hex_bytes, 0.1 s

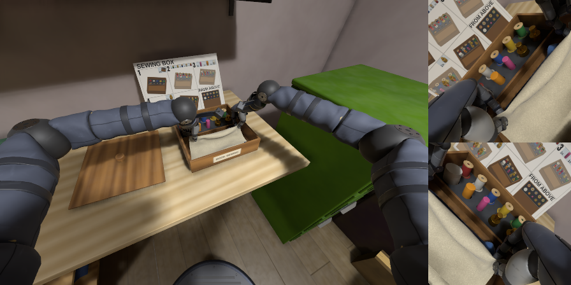R 105 428 534, 1 100 -2, -58 2 82, 0, tips 12 41 123, 18 52 124, 7 45 62, -10 43 56, -22 42 51. L -78 431 454, 0 100 -3, 9 -3 -100, 0, tips 15 -42 123, 16 -56 124, 7 -45 63, -10 -43 56, -22 -42 51. Base. Head 0 45. Camera 1303, 0 71 71, 100 0 0

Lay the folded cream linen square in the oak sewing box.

7F283D83F800800800FFF8008008008008008008008008008008008008008008007ED7C983D800800800FFF800800800800800800800800800800800800800800800800800800800800
